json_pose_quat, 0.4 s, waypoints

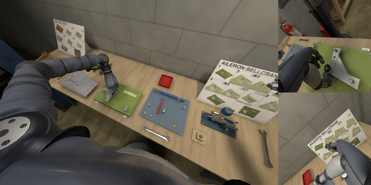R 461 -384 359, 58 69 -43, 63 -72 -29, 96, tips 15 -12 123, 21 106 124, 4 106 125, -13 107 122, -28 104 102. L 439 323 56, 0 0 -100, 75 66 0, 15, tips 16 -25 107, 17 -67 108, 6 -43 74, -10 -41 65, -21 -40 59. Base. Head 17 56. Camera 117 20 613, 54 16 -83, 29 -96 0
{"right": {"position": [0.461, -0.384, 0.359], "rotation": [0.301, -0.815, -0.226, -0.440], "gripper": 0.096, "thumb": [0.015, -0.012, 0.123], "index": [0.021, 0.106, 0.124], "middle": [0.004, 0.106, 0.125], "ring": [-0.013, 0.107, 0.122], "little": [-0.028, 0.104, 0.102]}, "left": {"position": [0.439, 0.323, 0.056], "rotation": [0.001, 0.414, 0.910, 0.002], "gripper": 0.015, "thumb": [0.016, -0.025, 0.107], "index": [0.017, -0.067, 0.108], "middle": [0.006, -0.043, 0.074], "ring": [-0.010, -0.041, 0.065], "little": [-0.021, -0.040, 0.059]}, "base": [0.000, 0.000, 0.000], "head": [0.293, 0.972]}

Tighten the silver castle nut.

{"right": {"position": [0.462, -0.384, 0.358], "rotation": [0.302, -0.815, -0.228, -0.439]}, "left": {"position": [0.456, 0.306, 0.076], "rotation": [0.002, 0.414, 0.910, -0.001], "gripper": 0.014, "thumb": [0.017, -0.027, 0.106], "index": [0.017, -0.067, 0.107], "ring": [-0.010, -0.040, 0.066]}, "base": [0.000, 0.000, 0.001]}
